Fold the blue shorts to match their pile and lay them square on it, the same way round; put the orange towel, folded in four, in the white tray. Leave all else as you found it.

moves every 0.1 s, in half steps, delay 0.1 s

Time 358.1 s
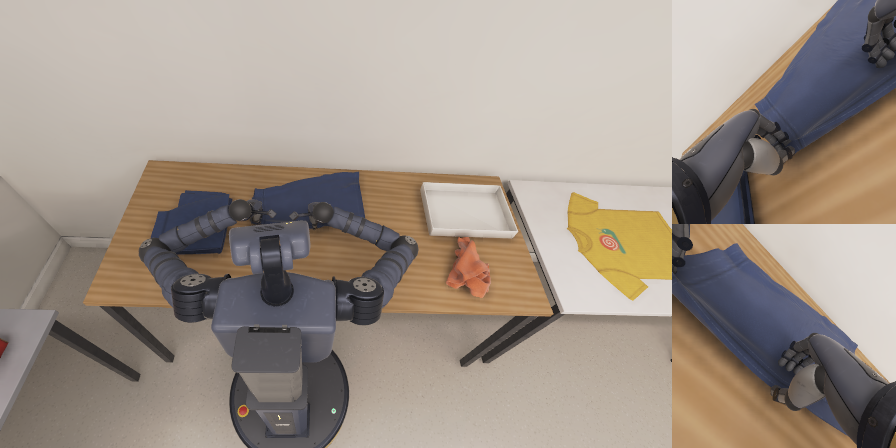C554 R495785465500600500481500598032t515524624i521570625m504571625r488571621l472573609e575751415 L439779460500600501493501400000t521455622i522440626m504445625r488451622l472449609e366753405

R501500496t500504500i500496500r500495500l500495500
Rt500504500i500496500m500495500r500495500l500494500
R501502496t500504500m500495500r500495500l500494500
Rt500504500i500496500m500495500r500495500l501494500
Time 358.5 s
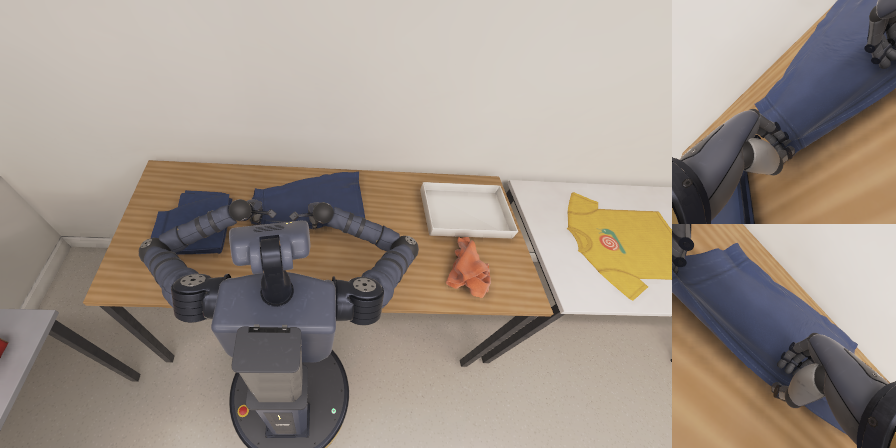C554 R495784464500600500481500598022t515529624i521566625m504565625r488564622l472565609e575751415 L439779460500600501493501400000t521455622i522440626m504445625r488451622l472449609e366753405

R501500496t500504500i500496500m500495500r500495500l501494500
R501500496t500504500i500496500m500494500r500495500l500494500
R501502496t500504500i500496500m500494500r500495500l500494500
R501502496t500504500i500495500m500494499r500495500l500494500
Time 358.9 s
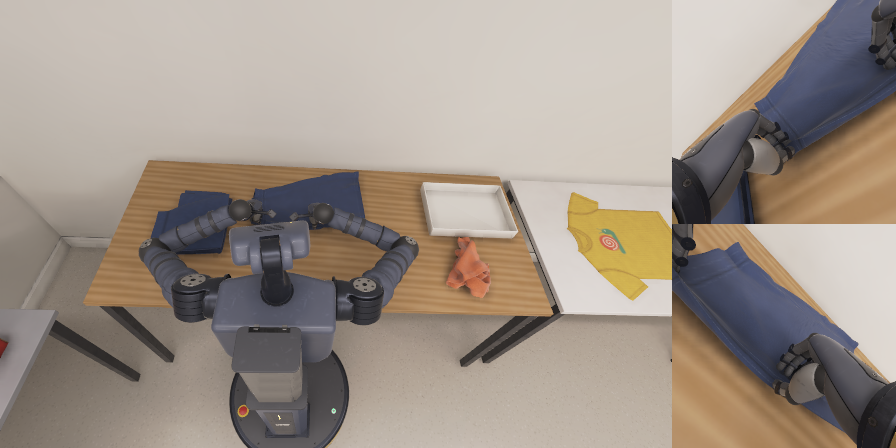C554 R495784464500600500481500598013t515533624i521562625m504560626r488558622l472557610e576751415 L439779460500600501493500400000t521455622i522440626m504446625r488451622l472449609e366753405

R501502496t500505500m500493499r500495500l500494500
R501502496t500505500i500495500m500493499r500495500l500494500
Rt500505500i499495500m500494500r500495500
Rt500506500i499494500m501494500r500494500
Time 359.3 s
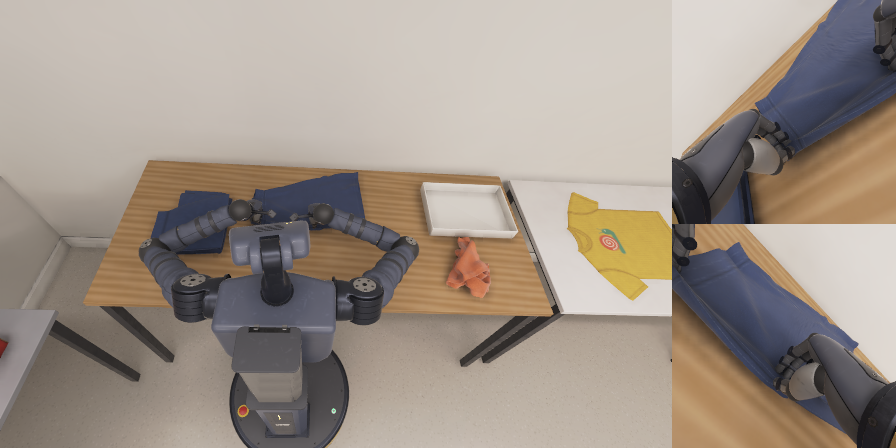C554 R495784463500600500481500598004t515537625i522557626m503554626r488552622l472550610e576751415 L439779460500600501493501400000t521455622i522440626m504446625r488451622l472449609e366753405

R500502498t500507499i500493499m501493499
Rt500509499i500492499
Rt500504499i500492498m500498499
Rt501513496m500495498
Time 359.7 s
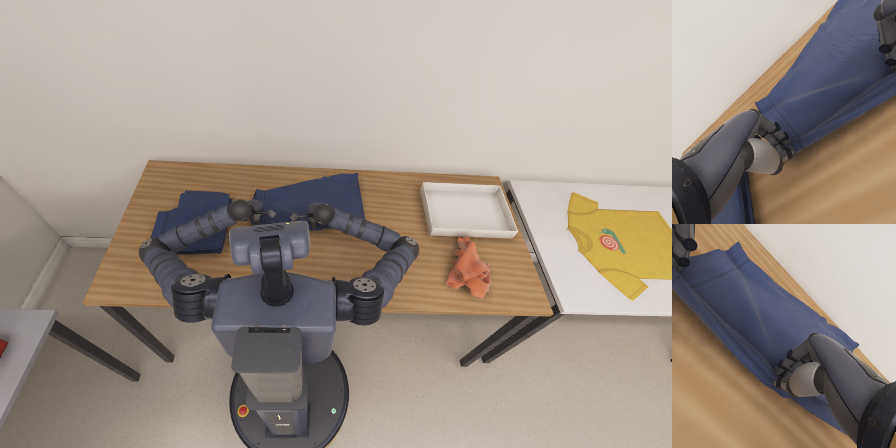C554 R495784463500600500481500598000t515537626i521554627m504551627r488547622l472549610e576751415 L439779460500600501493501400000t521455622i522440626m504446625r488451622l472449609e366753405

Rt502529488i498485494m501491495
Rt505541479i497478490m501487493
Rt505543476i498476488m501486492
Ri498476488
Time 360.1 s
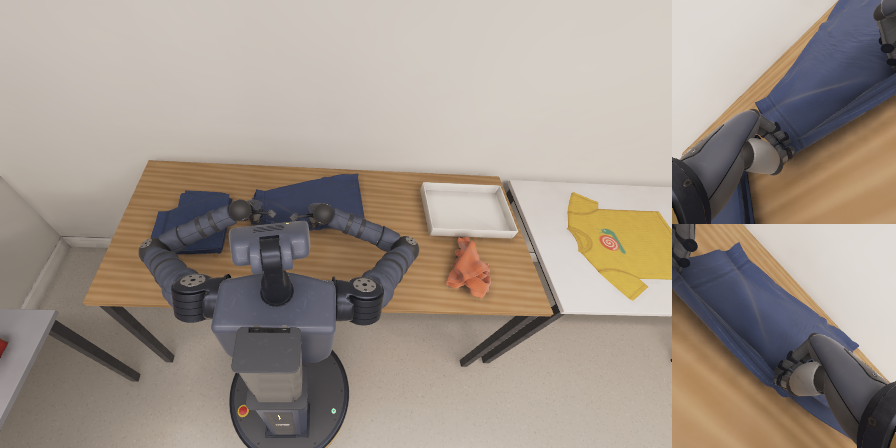C554 R495784463499600500481500598000t516541625i522553627m506550626r488547622l472549610e576751415 L439779460500600501493501400000t521455622i522440626m504446625r488451622l472449609e366753405

hold
R501502496
R501496494m501487493
R501490492
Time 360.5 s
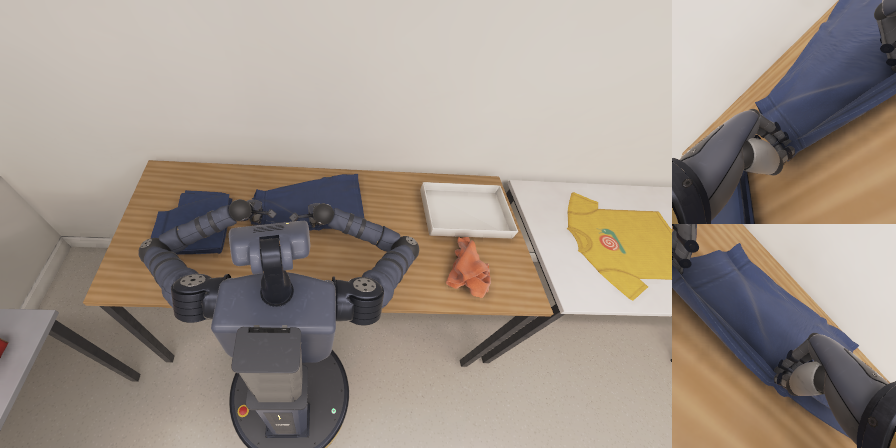C554 R495784463499600500481500598000t516542625i521554627m504550626r488547622l472549610e576751415 L439779460500600501493501400000t521455622i522440626m504446625r488451622l472449609e366753405

R501486492
R501484492t505538478
R502484490
R500484490
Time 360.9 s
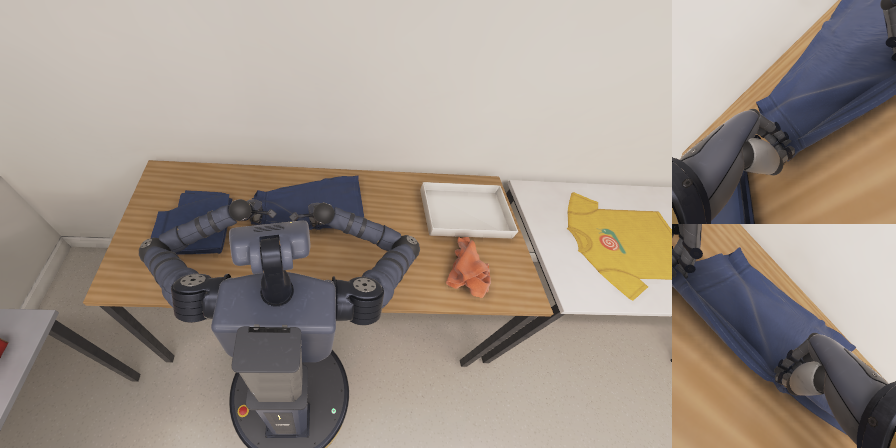C554 R495781461500600500481500598000t515545624i521555627m502548626r488547622l472549610e576750415 L439779460500600500493500400000t521455622i522440626m504446625r488451622l472449609e366753405

R499486494
hold
R500498498
hold
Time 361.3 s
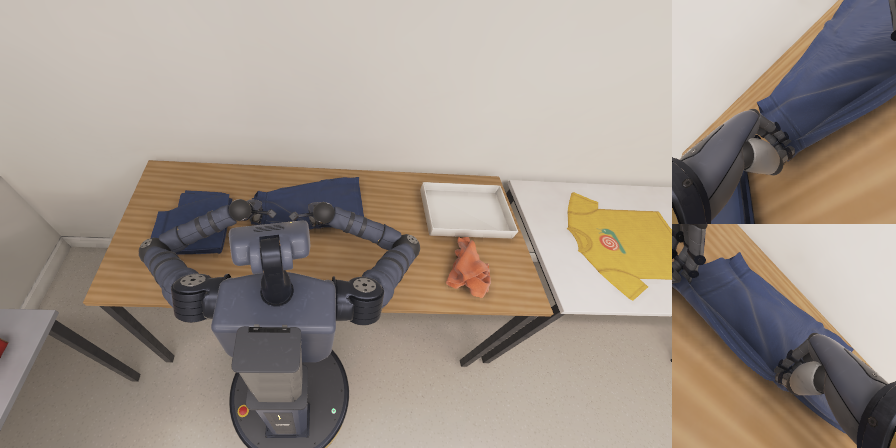C554 R495779460500600500481500598000t515545624i521555627m502548626r488547622l472549610e576749415 L439779461500600501493500400000t521455622i522440626m504446625r488451622l472449609e366753405

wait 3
R502502498 L498502498
R505506497 L498506498
R505508495 L498506498
R505508493 L499506496
R505508495 L499506496
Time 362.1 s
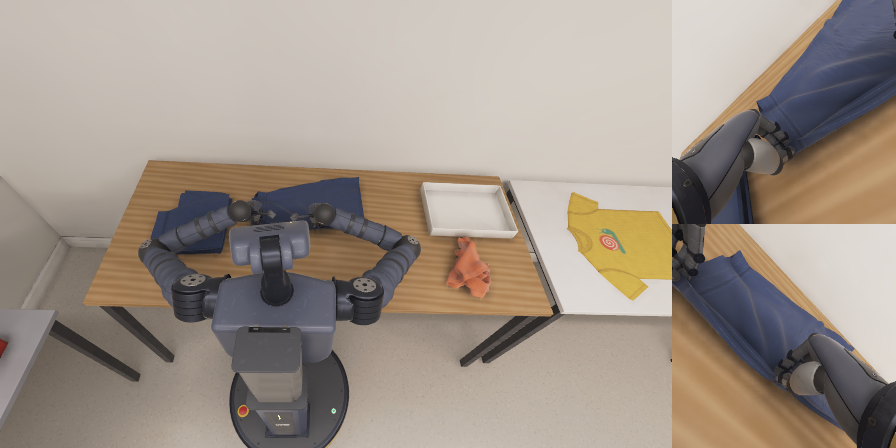C554 R496780459500600500481500598000t516545624i521555627m502548626r488547622l472549610e577750414 L439780460500600500493500400000t521455622i522440626m504446625r488451622l472449609e365753404

R505508495 L496506497
R505504497 L498504498
Re504492501
L498500500
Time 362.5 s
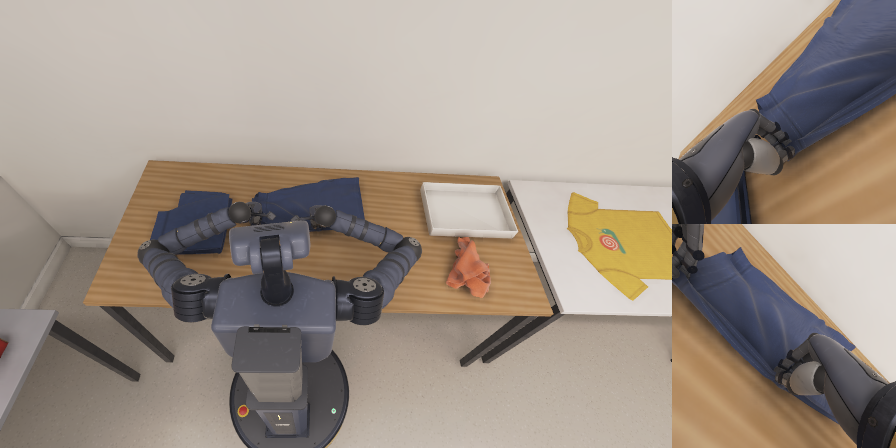C554 R496781458499600500481500598000t516545624i521555627m502548626r488547622l472549610e578750413 L439781459500600501492501400000t521455622i522440626m504446625r488451622l472449609e365754403

hold
B499500500
B491500500
B476500500
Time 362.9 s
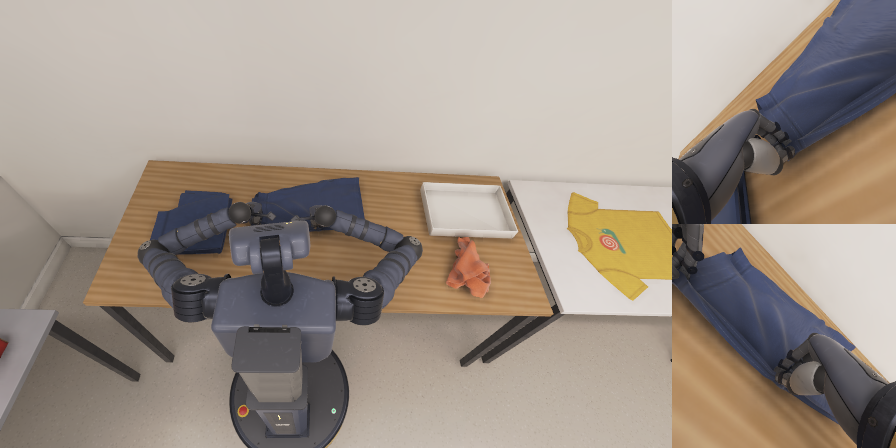C554 R496781458499600500481500598000t516545624i521555627m502548626r488547622l472549610e578750413 L439781459500600501492501400000t521455622i522440626m504446625r488451622l472449609e365754403

R503498494500500498500 B461500500
B451500500
B449500500
B454500500
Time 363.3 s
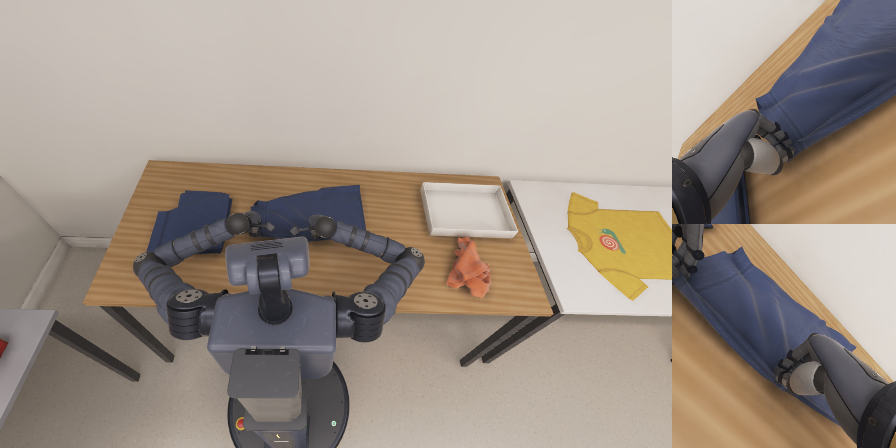C554 R497781443500600500481500598000t516545624i521555627m502548626r488547622l472549610e579749399 L439781445500600500492500400000t521455622i522440626m504446625r488451622l472449609e365754388

B467500500
B483500500
hold
hold
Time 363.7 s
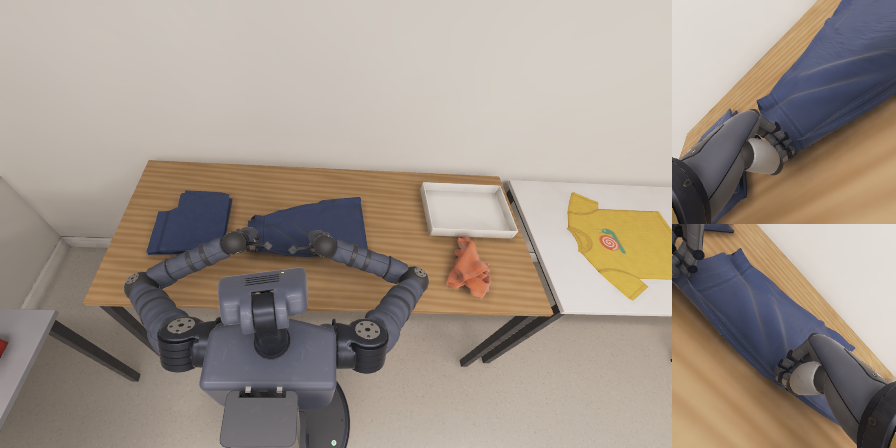C554 R497781428500600500481500598000t516545624i521555627m502548626r488547622l472549610e579749384 L439781429500600501492501400000t521455622i522440626m504446625r488451622l472449609e365754373

hold
hold
hold
hold
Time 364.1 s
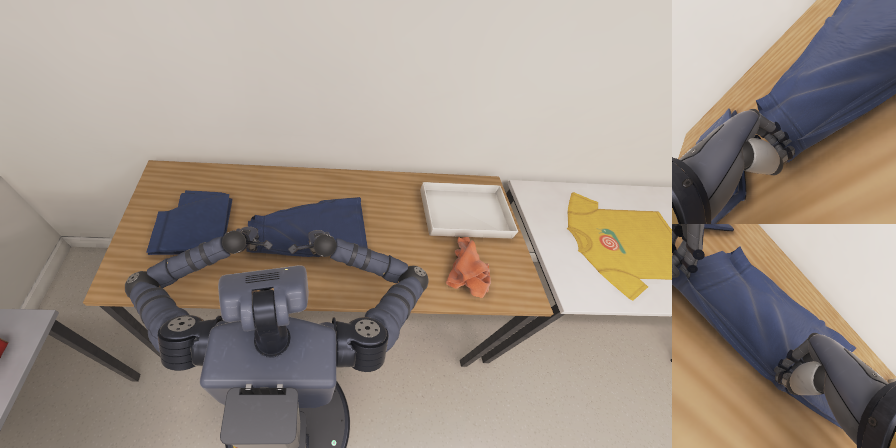C554 R497782429500600500481500598000t516545624i521555627m502548626r488547622l472549610e579749384 L439781430500600500492500400000t521455622i522440626m504446625r488451622l472449609e365754374

hold
R500500500500500500500 L500500500
hold
hold
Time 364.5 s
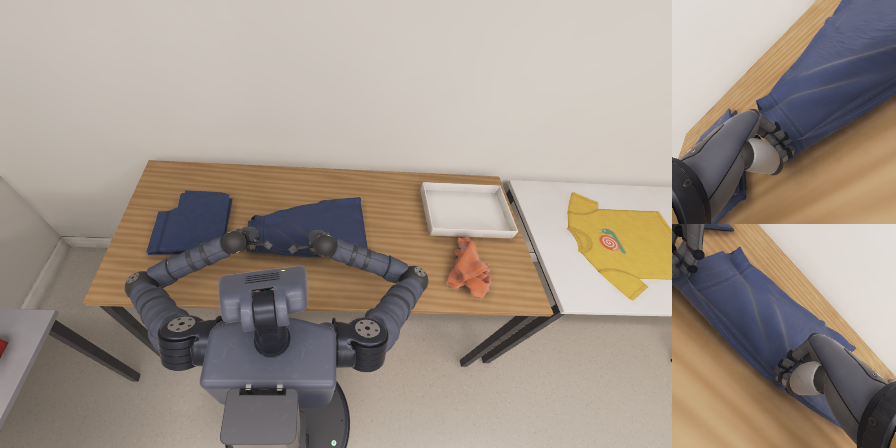C554 R497781429500600500481500598000t516545624i521555627m502548626r488547622l472549610e579749384 L439781430500600501492501400000t521455622i522440626m504446625r488451622l472449609e365754374

Rt504532482i498477490m503491495r499503500l500502500 L500500500500500500500t499475486i498522490m500508495r499498500l500498500
Rt502511494i499494497m502503498r499509501l498509501 Lt496493496i499509496m500497498r499489501l499494500
Rt500486500i500511499m502519500r499524502l498522501 L498500500t494516502i499493499m500487500r500483501l499481501
Rt499476501i500516500m500522500r499523500l500522500 Lt493524503i499488499m500484501r500482500l500479500
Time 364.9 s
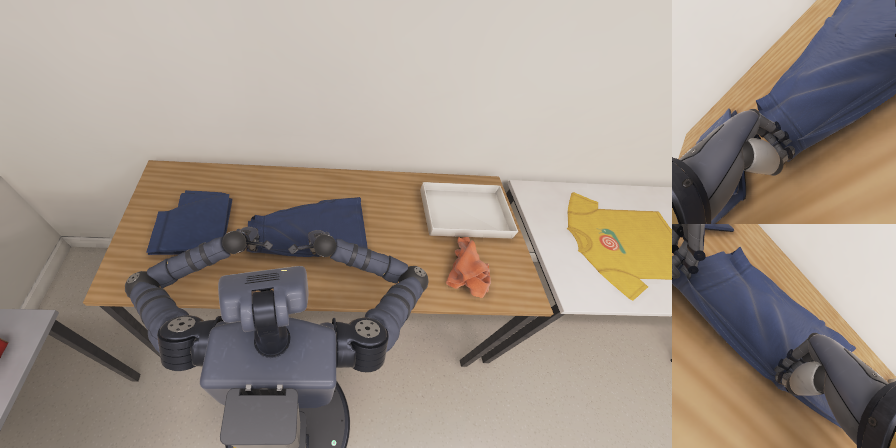C554 R497781429500600500481500598000t516545624i521556627m503550626r487550622l472552610e579750384 L440781430500600501492501400000t522455622i522440626m504445625r487447622l472446609e365754374

Rt498472501i500518498m501519499r501517499 Lt494526503i499486500m500485501r501490499
Rt499485501i500509499m500509500r501506498 Lt497515501i500492500m500493500r500492499
Rt500496500i500502499l501503499 Lt500504500i500498500
Lt501499500r500497500
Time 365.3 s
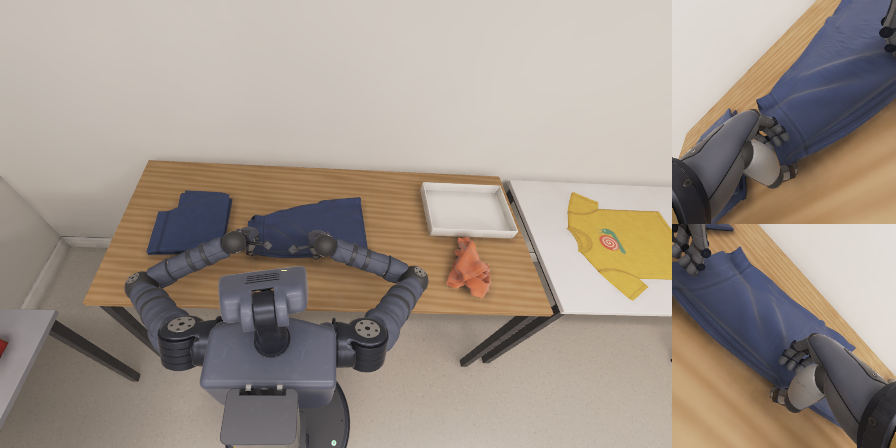C554 R497781429500600500481500598039t515520624i521574625m504573625r487573622l472573610e579749384 L439781430500600501492501400039t514481624i521427625m504428625r487429622l472426609e365754374

hold
R500502498m500499500
L500502500t500499500
R500502498 L500502498
L500502498
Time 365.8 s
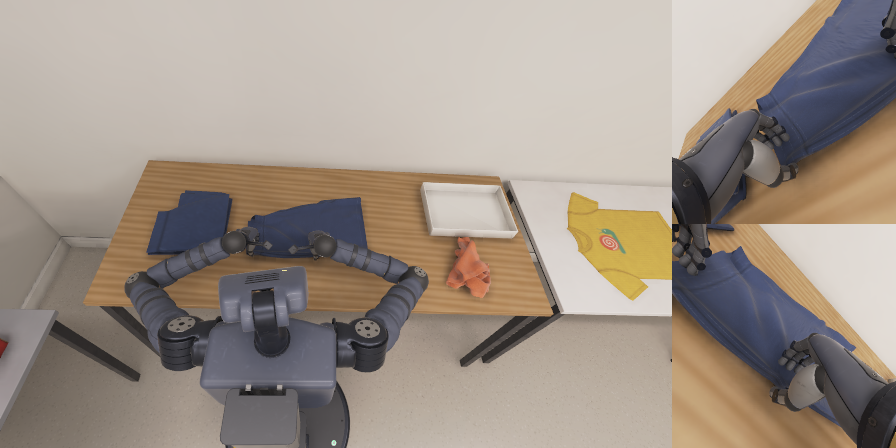C554 R497782428500600500481500598037t515521624i521573625m504572625r487573621l472575609e579750384 L439781430500600501492501400037t515479624i521428625m504428625r488427622l472426609e365754373

R500500498
R500500498 L500502500
R500502498
R498502498 L500502498
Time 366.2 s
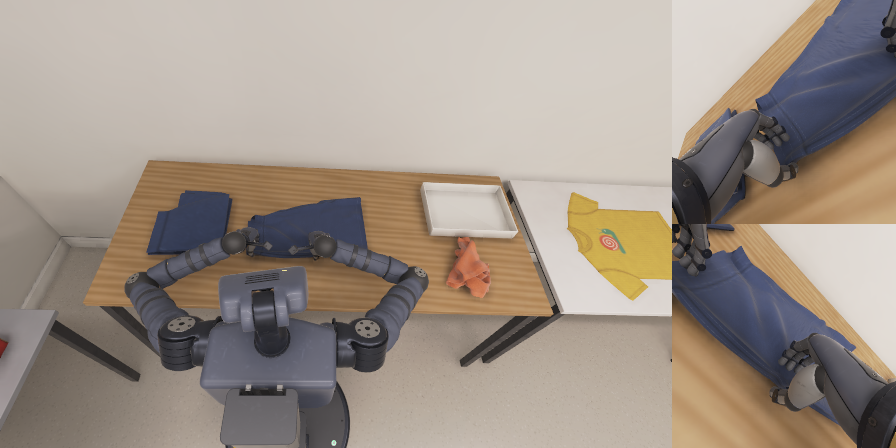C554 R497782428500600500481500598037t515521624i521573625m504572625r487573621l472575609e579750384 L439782430500600501492501400036t515479624i521428625m504428625r488427622l472426609e365754373

L500502498
R500500498
hold
hold
R500500500
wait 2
R502484500 L498490500
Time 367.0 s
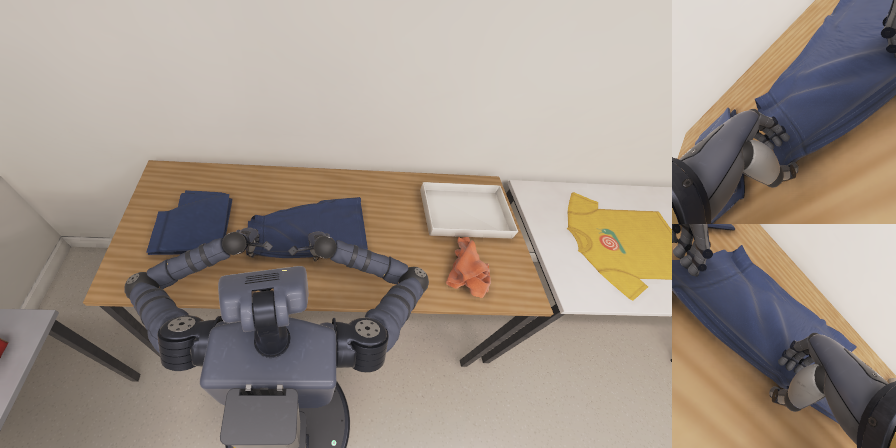C554 R497782428500600500481500598037t515521624i521573625m504572625r487573621l472575609e579750384 L439782429500600501492501400036t515479624i521428625m504428625r488427622l472426609e365754373

R506466503 L498480500
R509456506 L498474502
R511458506 L495472503
R515460509500498500500 L493470503
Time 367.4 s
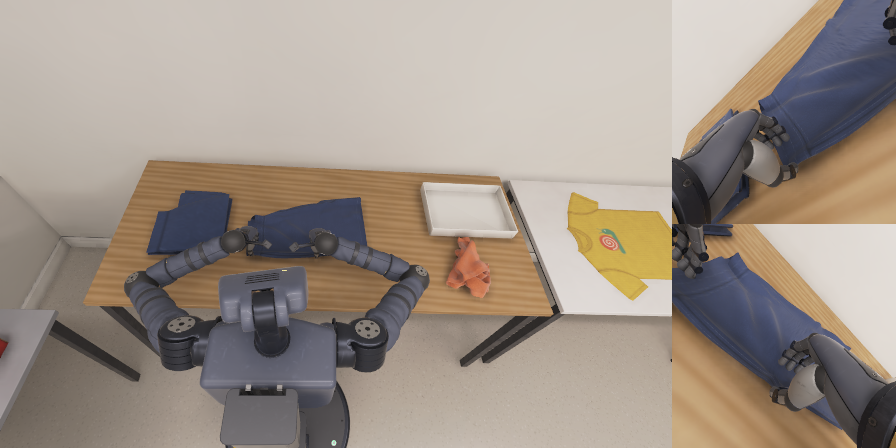C554 R498776428500600500481500598037t515521624i521573625m504572625r487573621l472575609e579747384 L439779429500600501492501400036t515479624i521428625m504428625r488427622l472426609e365753374

R517464507500494500500 L493468503
R523464508500492500500 L491468504500502500500
R529466509500488500500 L489468506500506500500
R535464510500486500500 L486466508500512500500
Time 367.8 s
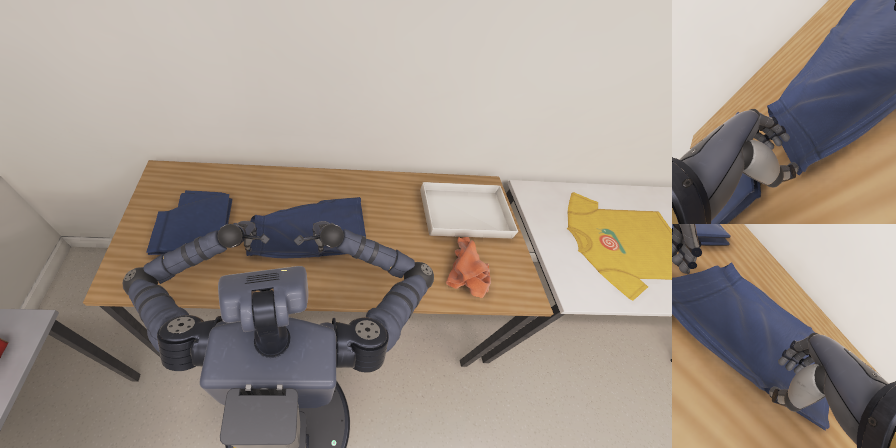C554 R502768430500600500477500597037t515521624i521573625m504572625r487573621l472575609e582743384 L437772430500600501492501400036t515479624i521428625m504428625r488427622l472426609e365750375

R541464510500486500500 L486466510500516500500
R547468511500486500500 L484466509500516500500
R553470512500486500500 L480468509500516500500
R555472510500486500500 L478470510500516500500
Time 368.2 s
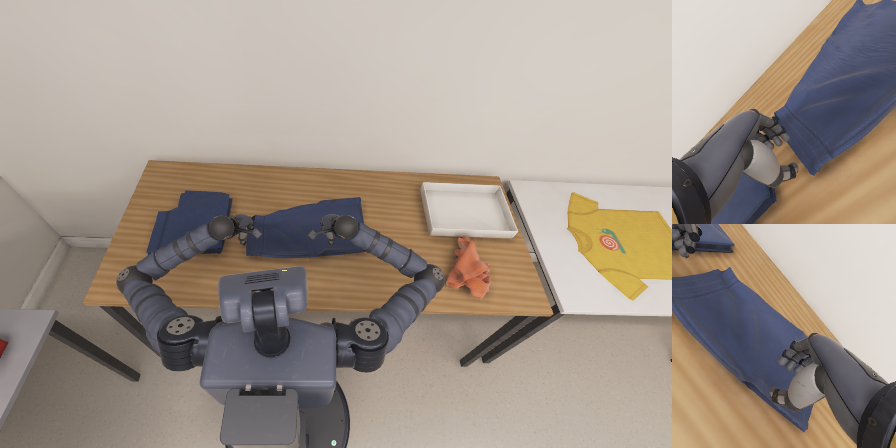C554 R509762432500600500468500595037t515521624i521573625m504572625r487573621l472575609e589739379 L435766432500600500483500401036t515479624i521428625m504428625r488427622l472426609e362746374

R557476508500486500500 L477472512500516500500
R557480510500488500500e535478464 L477474512500516500500
R557486508500488500500 L477476512498514500500
R557488508500490500500 L477478512500512500500
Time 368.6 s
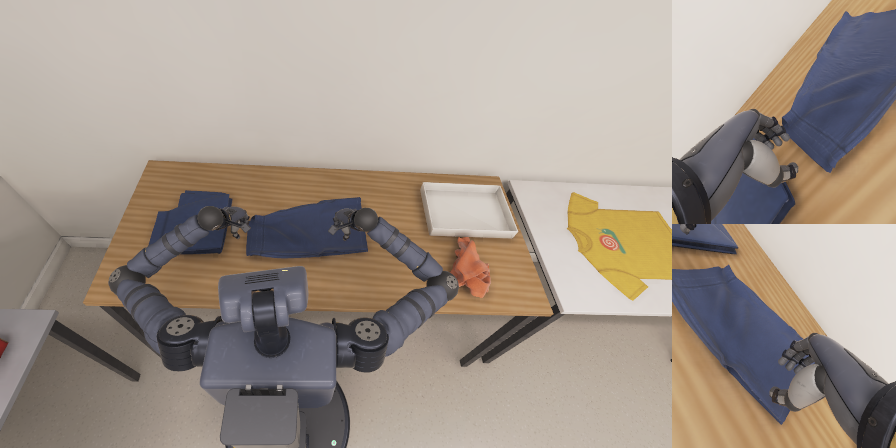C554 R523756435500600500458500591037t515521624i521573625m504572625r487573621l472575609e597735372 L429759435500600500470500405036t515479624i521428625m504428625r488427622l472426609e359743372

R555492508500490500500 L477482512500512500500
R552496507500490500500 L480484511500510500500
R548498507500492500500 L482486509500508500500
R530498503500496500500 L489492506500506500500
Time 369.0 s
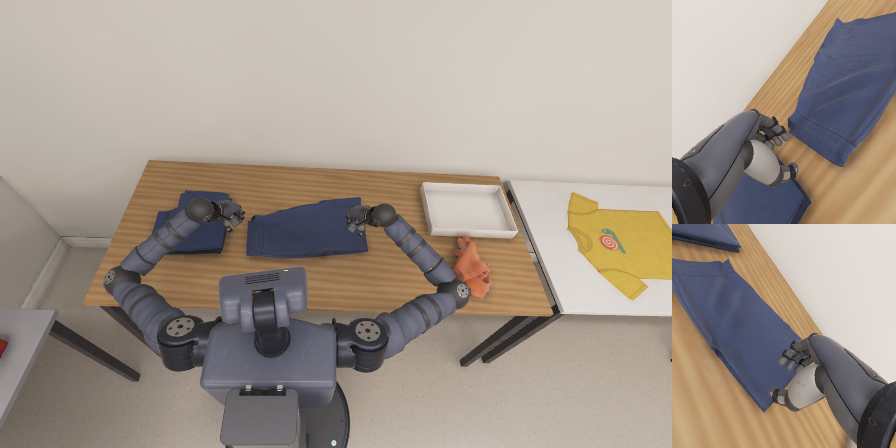C554 R535754436500600500450500587037t515521624i521573625m504572625r487573621l472575609e602733364 L425755437500600500461500408036t515479624i521428625m504428625r488427622l472426609e357740371

hold
hold
hold
hold
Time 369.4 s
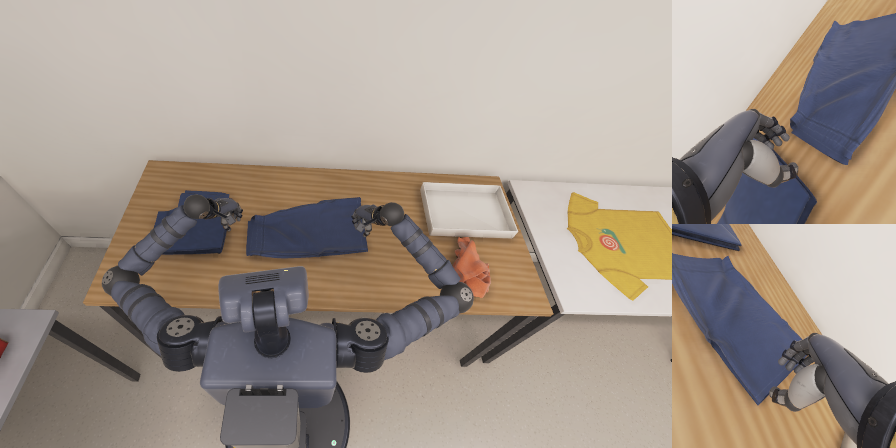C554 R538754437500600500449500586037t515521624i521573625m504572625r487573621l472575609e604732362 L423754438500600500459500409036t515479624i521428625m504428625r488427622l472426609e356740371

R500500500
B500500505
B500500514
B500500525
L496498499 B500500535
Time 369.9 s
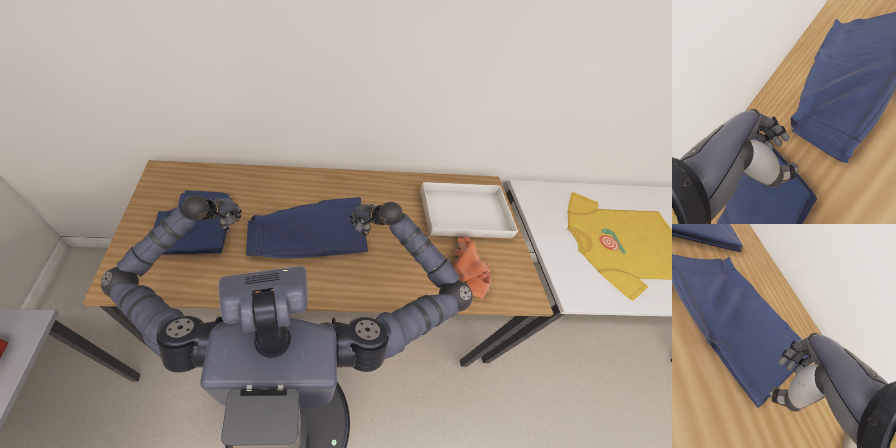C554 R537754437500600500448500586037t515521624i521573625m504572625r487573621l472575609e603732364 L422754437500600500460500408036t515479624i521428625m504428625r488427622l472426609e355740369

R496500501 B500500544
L496500499 B500500553
B500500560
R498498499 B500500566
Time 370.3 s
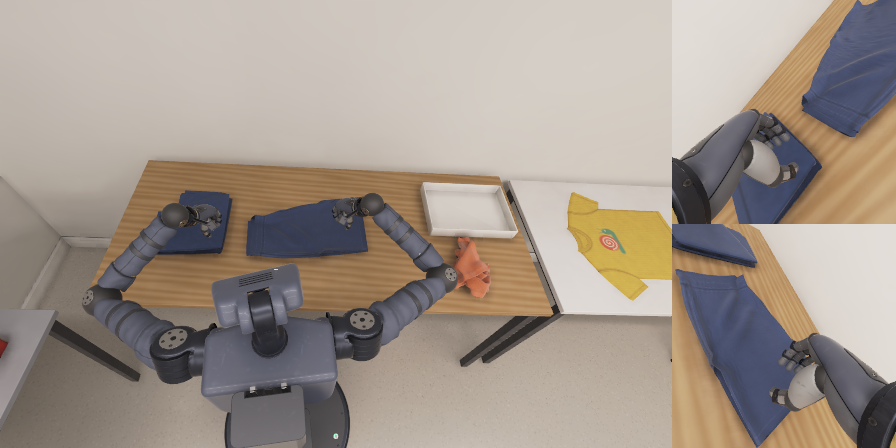C554 R518754445500600500437500578037t515521624i521573625m504572625r487573621l472575609e594732380 L404754429500600500472500404036t515479624i521428625m504428625r488427622l472426609e348740353

B500500571
B500500575
L499500497 B500500578
B500500580
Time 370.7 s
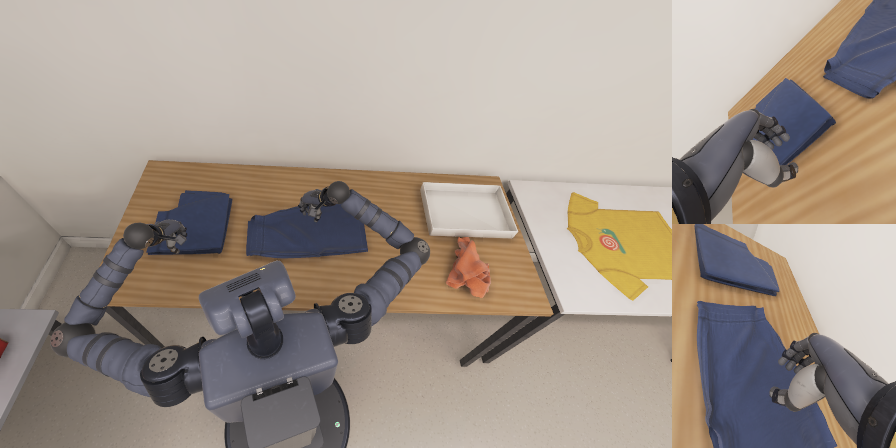C554 R488754450500600500422500563037t515521624i521573625m504572625r487573621l472575609e575732403 L380754411500600500493500400036t515479624i521428625m504428625r488427622l472426609e341740324

R498500499500498500500 B500500581
B500500580
B500500577
B500500573
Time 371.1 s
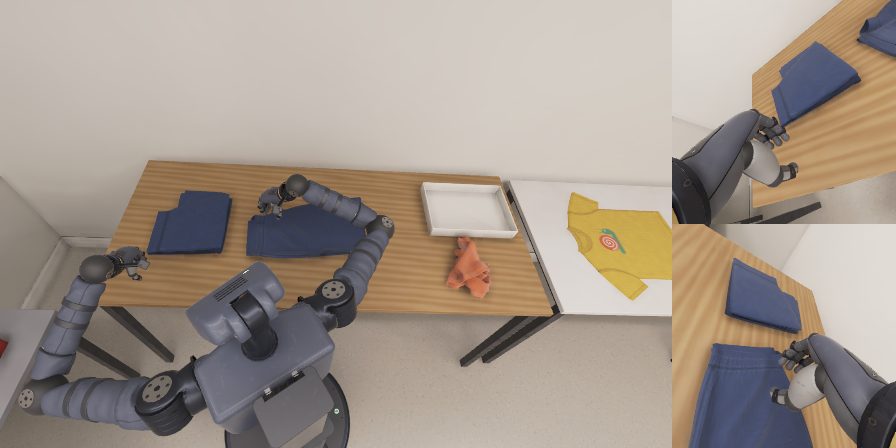C554 R452754449500600500409500541037t515521624i521573625m504572625r487573621l472575609e548732424 L357754384500600500518500402036t515479624i521428625m504428625r488427622l472426609e340740291

B500500569
R503500500 L501498502 B500500563
B500500555
B500500547
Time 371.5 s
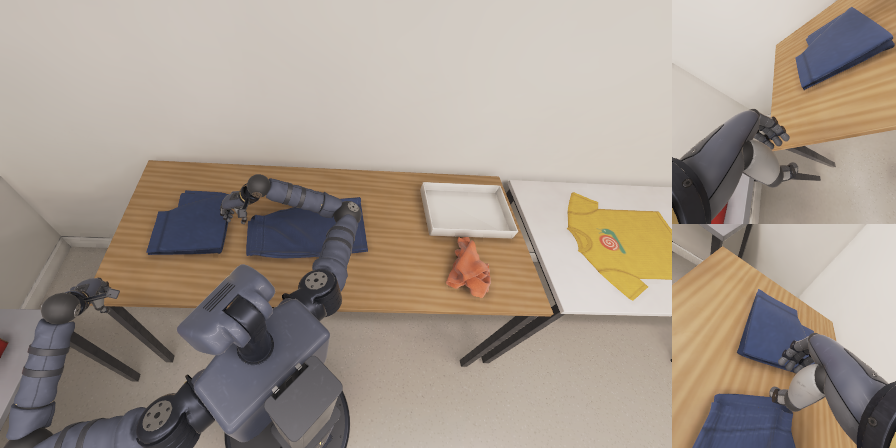C554 R422754441500600500402500521037t515521624i521573625m504572625r487573621l472575609e521732437 L343754358500600500538500407036t515479624i521428625m504428625r488427622l472426609e345740263

B500500539
R503498501 L501500502 B500500530
R503498501500502500500 B500500519
B500500509
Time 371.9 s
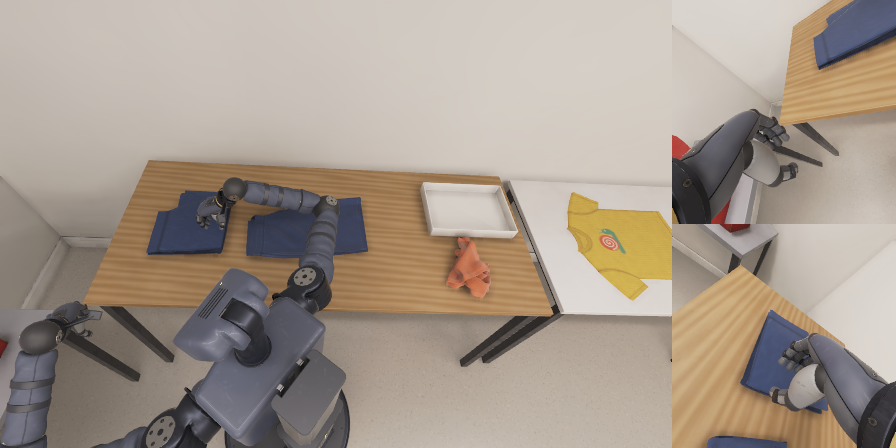C554 R406754433500600500400500509037t515521624i521573625m504572625r487573621l472575609e505732441 L337754341500600500549500413036t515479624i521428625m504428625r488427622l472426609e351740247

R504500503 L502500504 B505500502
B516500500
B529500499
R493506503 L493504503 B542500499
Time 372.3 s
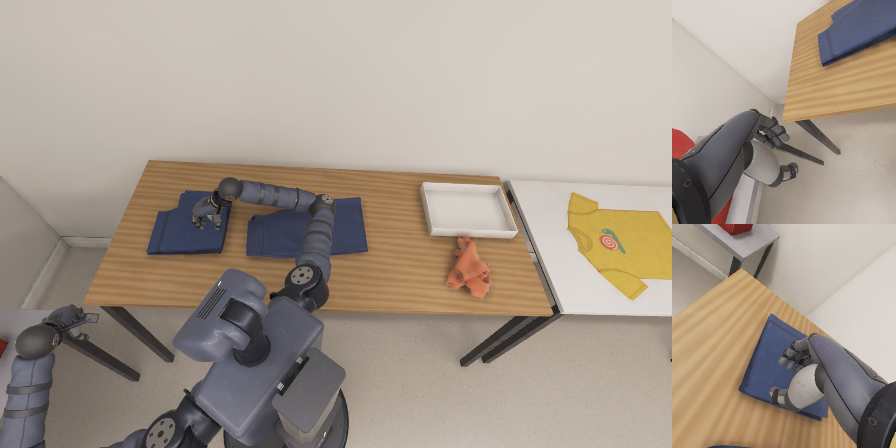C554 R403753433500600500400500509037t515521624i521573625m504572625r487573621l472575609e501732443 L335753340500600500550500414036t515479624i521428625m504428625r488427622l472426609e350740247

L495504503 B552500499
B559500499
B561500499
B560500500
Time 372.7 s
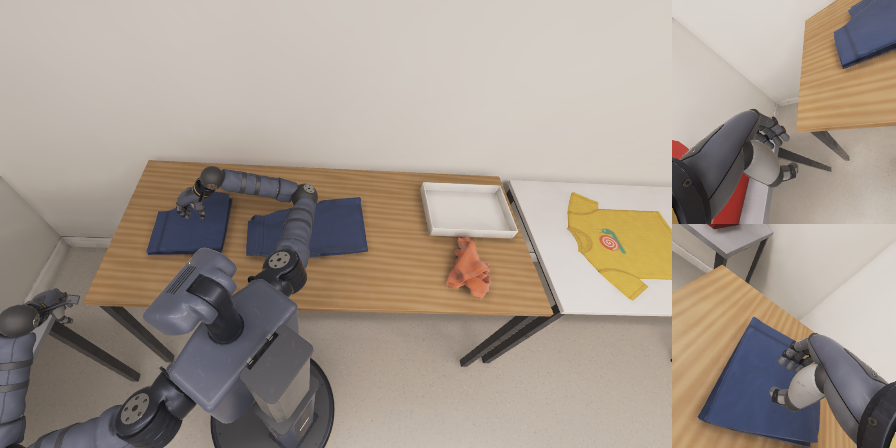C554 R385753446500600500400500509037t515521624i521573625m504572625r487573621l472575609e484732455 L317753353500600500550500413036t515479624i521428625m504428625r488427622l472426609e333740260

B556500500
B548500500
B538500500
B525500500
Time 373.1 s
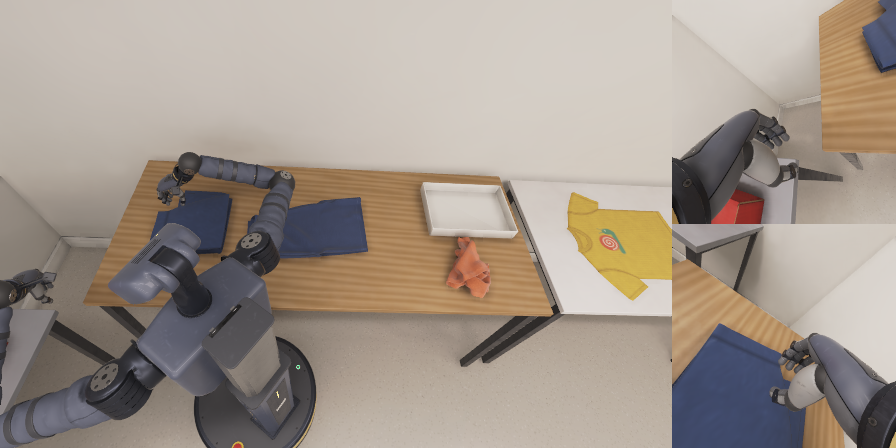C554 R365754460500600500400500509037t515521624i521573625m504572625r487573621l472575609e464732469 L297754368500600500550500413036t515479624i521428625m504428625r488427622l472426609e313740274

B511500499
B501500495
B499500487
R502498499 B500500477
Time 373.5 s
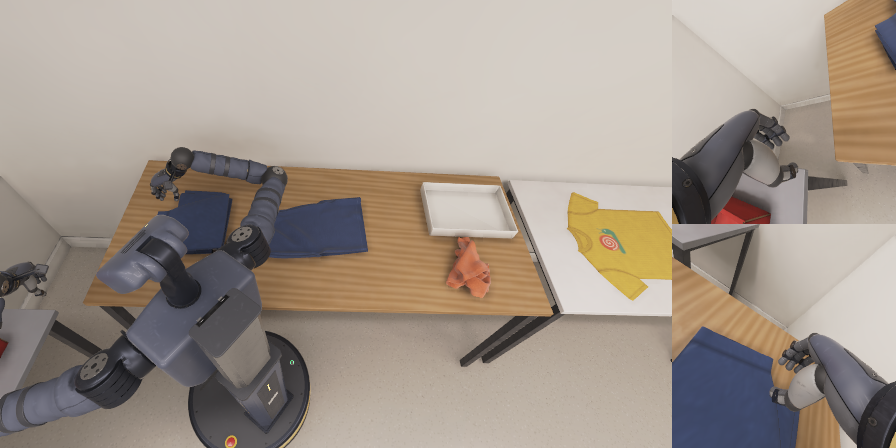C554 R360754464500600500400500509037t515521624i521573625m504572625r487573621l472575609e459732473 L292754372500600500550500413036t515479624i521428625m504428625r488427622l472426609e307740278

L498502505 B500500467
R500502504 B500500458
B500500450
B500500443
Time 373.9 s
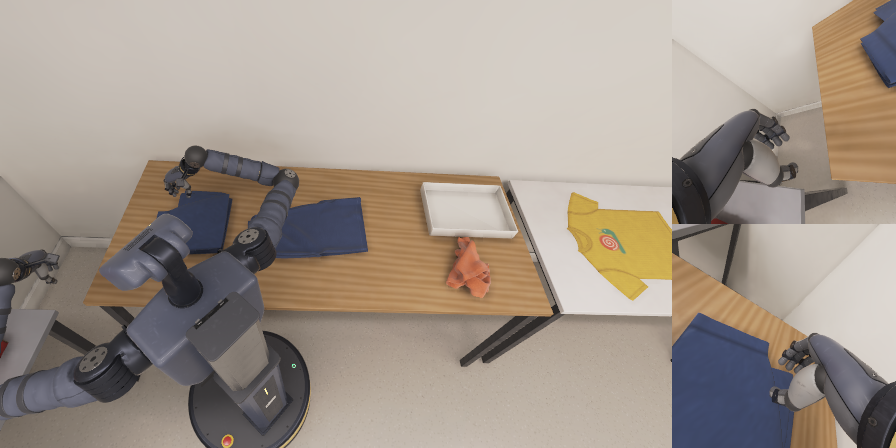C554 R373754470500600500402500518037t515521624i521573625m504572625r487573621l472575609e472732470 L296754385500600500541500409036t515479624i521428625m504428625r488427622l472426609e302740290

B500500436
L501500502 B500500430
R503502500 Le499496496 B500500426
B500500423
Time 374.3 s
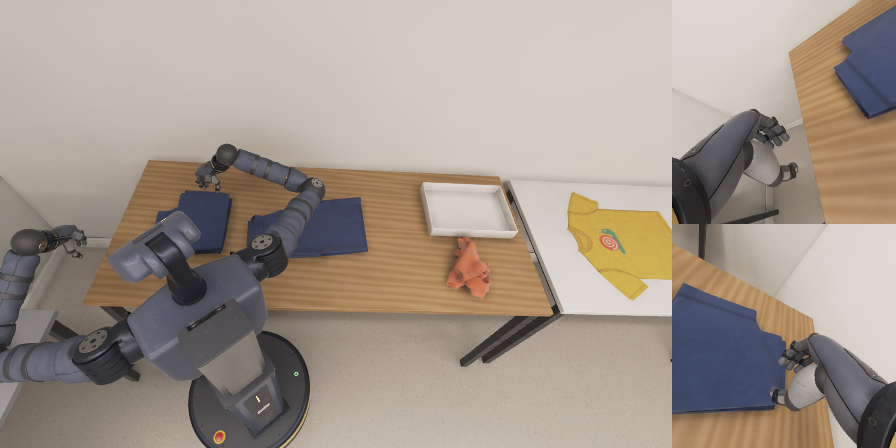C554 R399753479500600500407500537037t515521624i521573625m504572625r487573621l472575609e497732460 L308754409500600500523500403036t515479624i521428625m504428625r488427622l472426609e296740315

B500500420
B500500419
B500500419
R500498500 L502500501 B500500420
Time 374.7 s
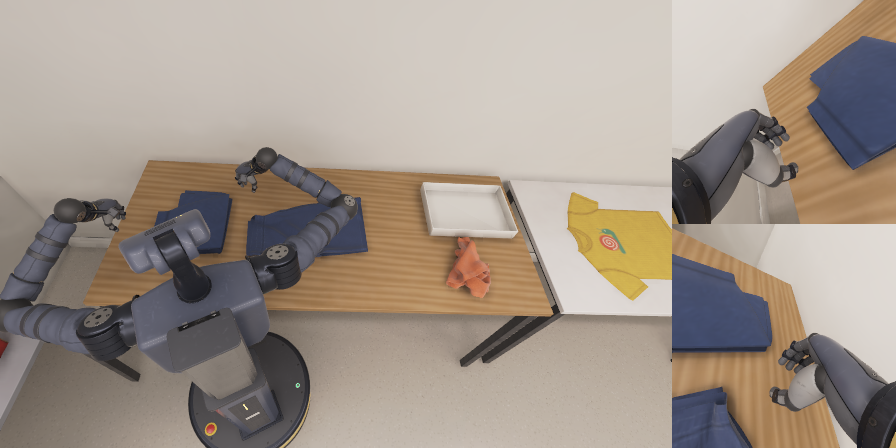C554 R435754482500600500418500558037t515521624i521573625m504572625r487573621l472575609e524732440 L329754437500600500500500400036t515479624i521428625m504428625r488427622l472426609e295739348

B500500423
B500500427
B500500432
R498500499 B500500438
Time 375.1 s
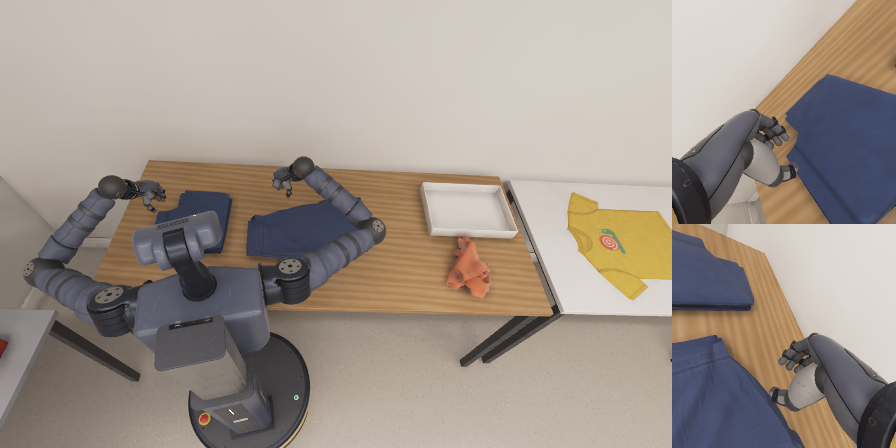C554 R469754478500600500434500575037t515521624i521573625m504572625r487573621l472575609e546732416 L355754458500600500476500403036t515479624i521428625m504428625r488427622l472426609e301739379

L498500499 B500500445
L496500499 B500500453
B500500461
B500500471
